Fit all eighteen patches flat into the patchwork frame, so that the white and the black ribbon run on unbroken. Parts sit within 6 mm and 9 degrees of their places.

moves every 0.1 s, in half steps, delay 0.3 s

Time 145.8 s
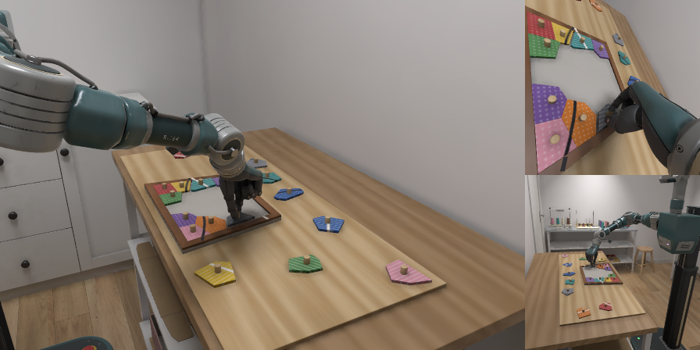C522 R485602454502600501531498595000t515537624i516560625m506544570r490540563l479539556e428526374

R496500498501500498500
hold
Rt501503499i500497499m500500499r500501499l500501499
R497500501
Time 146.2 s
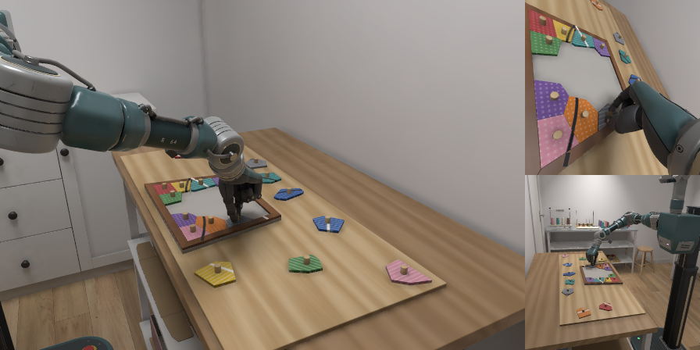C522 R484603453502600501531498595000t515537624i516560625m506544570r490540563l479539556e427526373

hold
hold
hold
hold
hold
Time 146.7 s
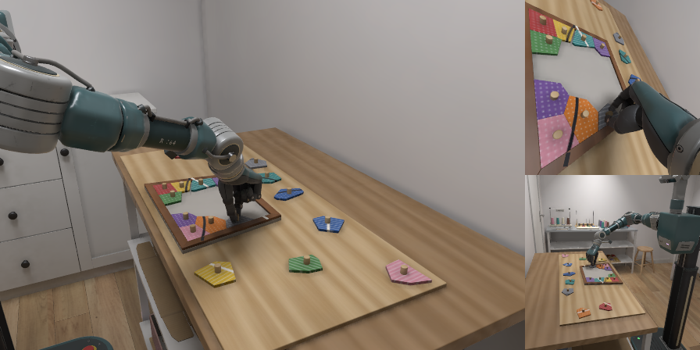C522 R484603453502600502531498595000t515537624i516561625m506544569r490541562l478540555e427526373

R497500501t500502500i500498500
R497502501t500499500i500499500
Ri500501500
Rt500498500i500502500
R497498501t500498500i500503500
R497494501t500497500i500503500
R497488501t500487500i500508500m500500502r500500502l500500501
R497482501t500486500i499509500m500499503l500500502
R501472503500502500500t500490500i499506500m500499503
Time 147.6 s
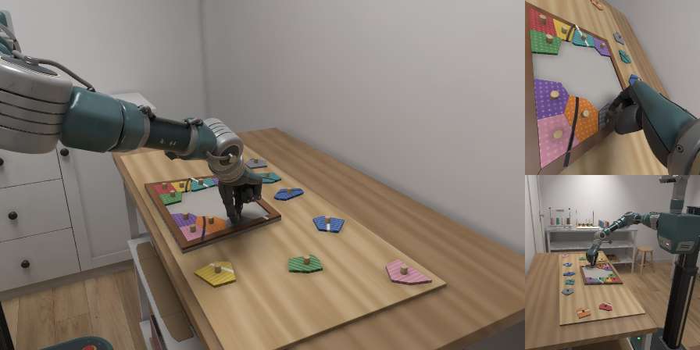C522 R484603453502600502531498595003t515535624i516563625m506544569r490541562l478540555e427526373

R507460503500506500500m500500502r500500502l500500502
R527454504500518500500m500500502
R548456502499534502500
R573466503499552502500r500499501l501499501
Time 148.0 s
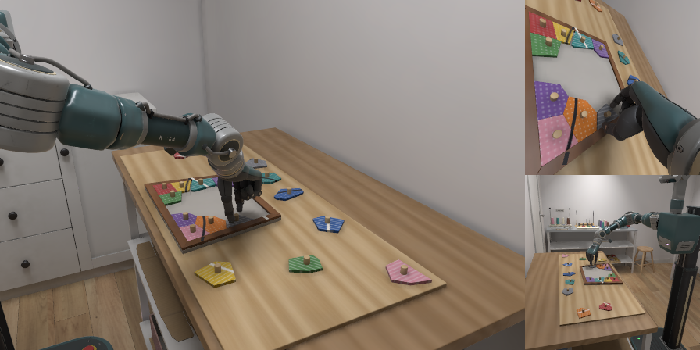C522 R485600453502600502532498595020t515522624i515572625m506543572r490541563l478540557e426525373

R591478504498564499500l501499501
R604490503498572499500
R611496502498576499500
R609502501500576500500e559508560
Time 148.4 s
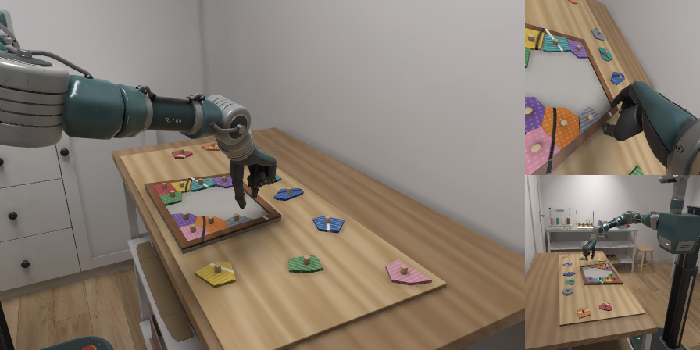C522 R494592453501600501551498586021t515521624i515572625m506543574r490541565l478540559e428524374

R602506503498572499500
R589512503498564499500
R573520503498552499500
R550530501498538499500
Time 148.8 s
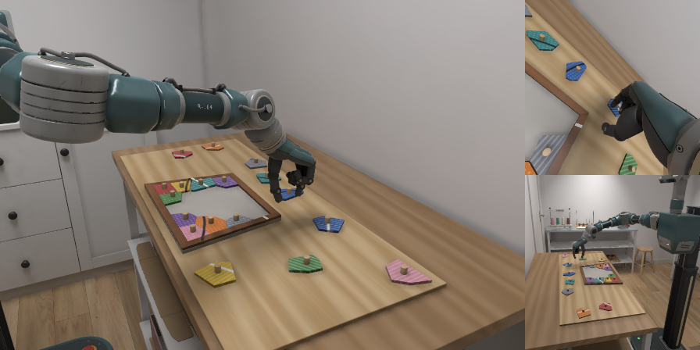C522 R515591453500600500586500550021t515521624i515572625m506543574r490540566l479539559e438526383

R531534499498524499500
R513530500498512499500
R504518500
R497510501501502498500
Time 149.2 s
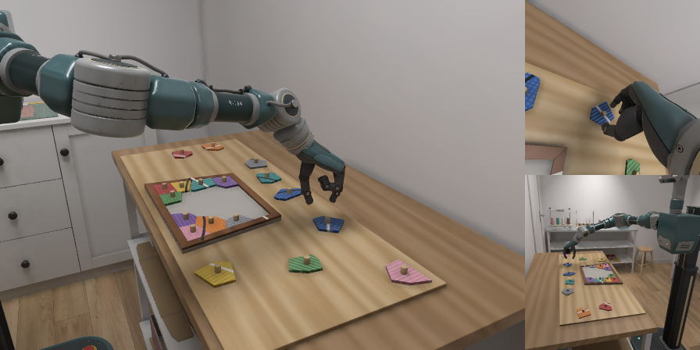C522 R532596453499600500599501513021t515521624i515572625m506543574r490540566l479539559e447529397

R497502501
R497498501500500500500
hold
hold
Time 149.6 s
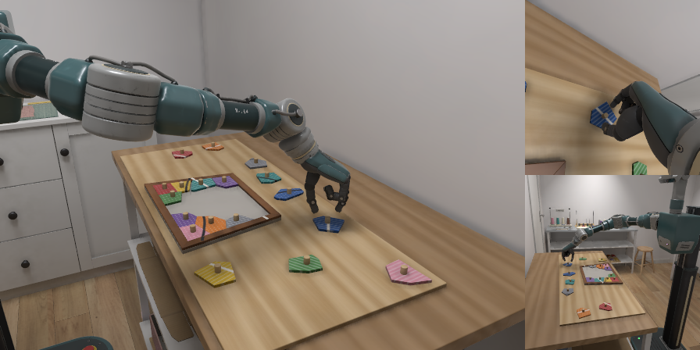C522 R533600453500600500600500509021t515521624i515572625m506543574r490540566l479539559e448531398

hold
R498506499t500503500i500497500
R498512499501500498500t500505500i500495500
R501520498i500495500
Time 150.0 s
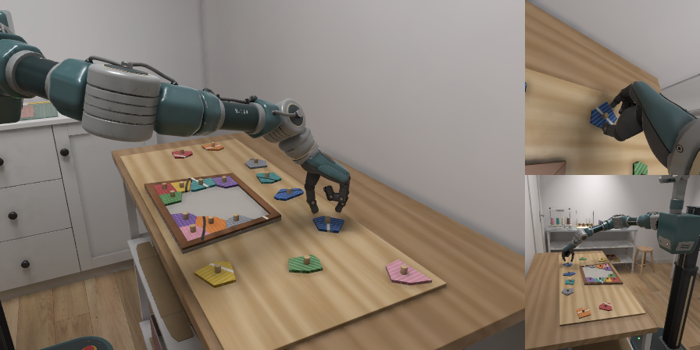C522 R533600453499600500600501510021t515521624i515572625m506543574r490540566l479539559e448531398

R500518500t500504500i500495500
R498516499t500504500i500495500
R497510501i501494500
R497504501t500504500i501494500
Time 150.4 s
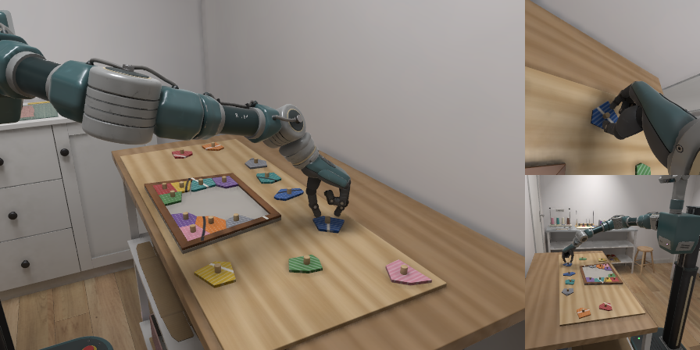C522 R534603453500600500600500510014t515526624i515567626m506543574r490540566l479539559e448532398

Rt500504500i501494500
Rt500504500i500494500
Rt499504500i500494500
Rt499504500i500494500
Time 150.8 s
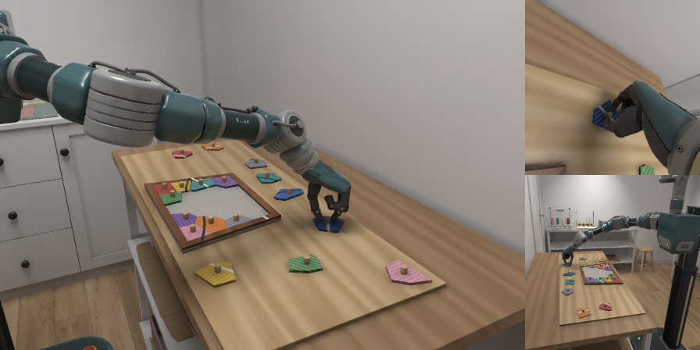C522 R534605453500600500600500510005t515531624i516560626m506543574r490540566l479539559e448533399

Rt500503499i501496498
Ri501496498m500500498r500500498l500500498
Rm500500497r500500497
R497492501l500500498
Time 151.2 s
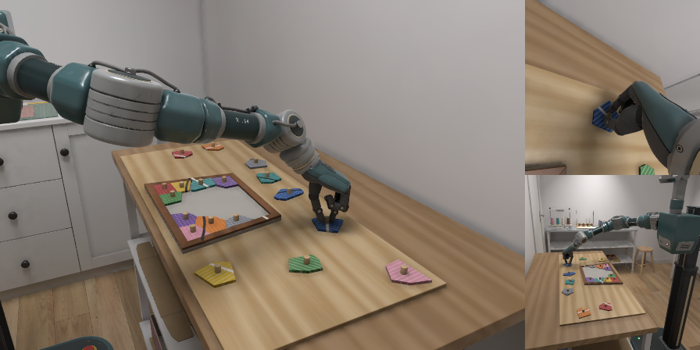C522 R534605453500600500600500510002t515533625i516556627m506543574r490540566l479539559e448533399

R496482500t501503499m500500498r499501498l500501498
R492466503502498501500e499482493
R485456504502494501500
R465448508500482500500
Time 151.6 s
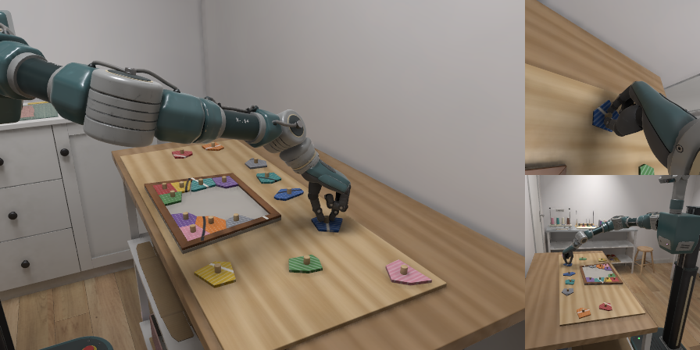C522 R534604453500600500600500510002t515533624i516556626m506543571r490540563l479539557e448533399

R442448515498468499500
R417456524500452500500
R396472531500440500500
R384490533499432502500
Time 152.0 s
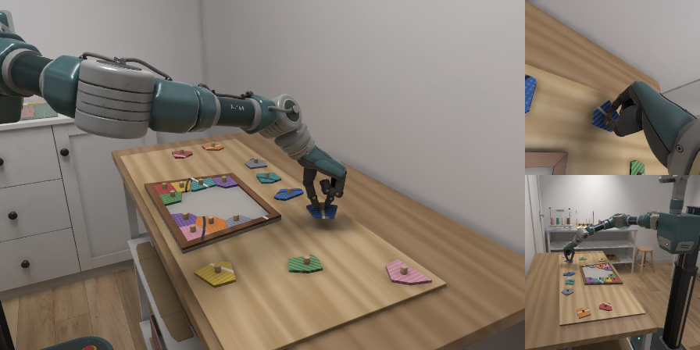C522 R530596454500600501598500518002t515533624i516556626m506543570r490541562l478540556e447529395

R383500535499430502500
R394512531501438503500
R411522526502448501500
R434534518502462501500
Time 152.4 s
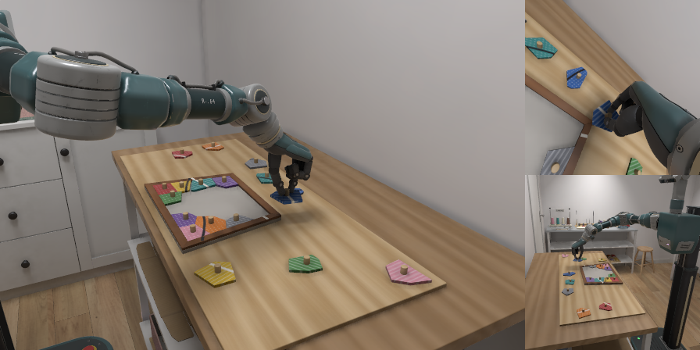C522 R510591460500600500583500556002t515533624i516556626m506543570r490541562l478540556e439526385

R457538513500476500500
R477532507499488502500
R489520504
R496510500
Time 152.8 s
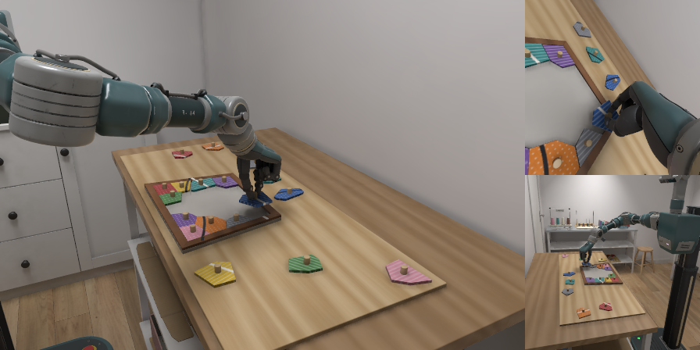C522 R493597464501600500559500580002t515533624i516556626m506543570r490541562l478540556e434527380

hold
hold
hold
hold
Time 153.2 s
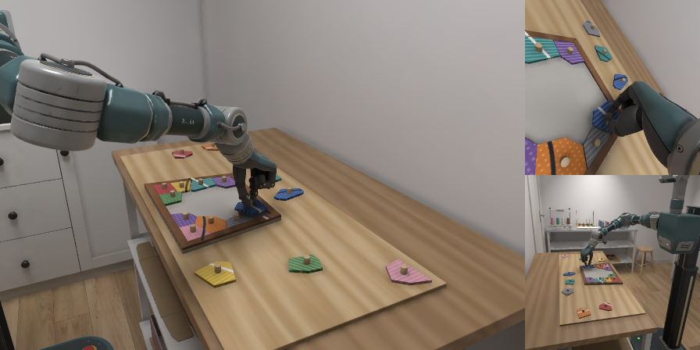C522 R492600465500600500558500582002t515533624i516556626m506543570r490541562l478540556e435528380

R498500504500502500500
R498504505498508499500e505498504
R498506505496508498500e506494505
R498506504
R500506500498502499500
R501508498
